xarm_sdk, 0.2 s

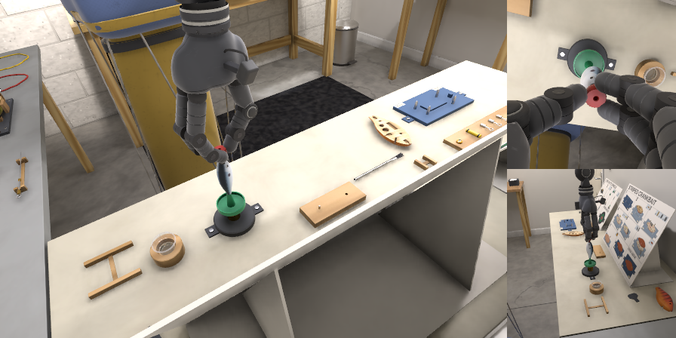R 653 -77 189, 1 -7 -100, 18 -98 7, 8, tips 0 -15 176, 15 12 177, -15 17 178. Base. Camera 1037 -197 484, -68 30 -66, 48 87 -10
arm.set_servo_cartesian([652.7, -77.1, 189.4, 175.8, 0.0, 10.5])
arm.set_gripper_position(42)
arm.move_thumb(0.0, -15.3, 175.7)
arm.move_index(15.2, 12.3, 176.5)
arm.move_middle(-15.2, 17.3, 178.1)
base.move(0.0, 0.0, 0.0)

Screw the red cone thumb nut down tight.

arm.set_servo_cartesian([653.0, -77.7, 190.0, 175.5, -0.3, -15.0])
arm.set_gripper_position(0)
arm.move_thumb(0.0, 5.3, 164.9)
arm.move_index(15.2, -1.1, 170.6)
arm.move_middle(-15.2, -2.8, 169.1)
base.move(-0.1, 0.1, 0.0)
